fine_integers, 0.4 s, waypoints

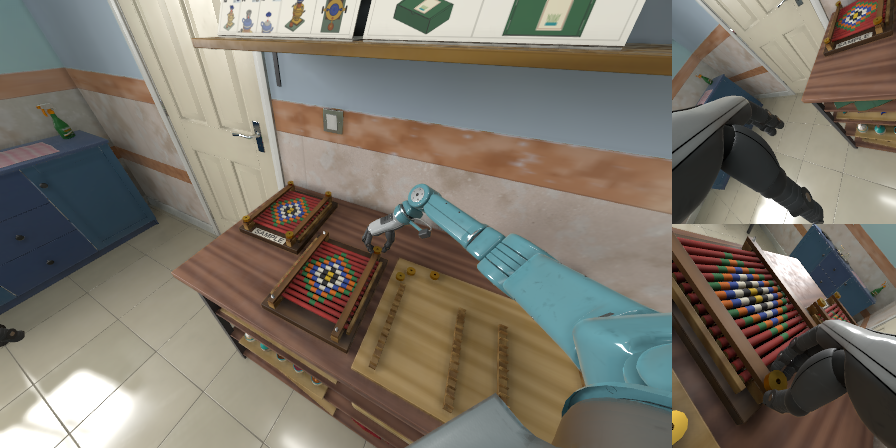R 561 -349 877, 0 0 -100, 50 86 0, 23, tips 15 27 125, 24 65 126, 6 65 125. L 367 337 1105, 0 0 -100, -100 0 0, 96, tips 15 12 123, 21 -106 124, 4 -106 125. Base. Head -22 41. Camera 127 -31 1431, 70 -28 -65, -37 -93 0
56083,-34861,87661,-8205,-30310,2,2298,1469,2677,12489,2441,6473,12579,632,6476,12531,36686,33665,110468,22211,-22213,0,9600,1514,1197,12310,2120,-10566,12424,412,-10619,12530,0,0,0,-3786,7126

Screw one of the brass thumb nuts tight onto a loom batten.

55994,-34900,87663,-15911,-27035,72,392,1973,6736,10551,2102,4578,11840,545,4634,11697,36665,33638,110478,22209,-22219,-15,9600,1514,1197,12310,2120,-10566,12424,412,-10619,12530,9,-6,1,-3623,7115
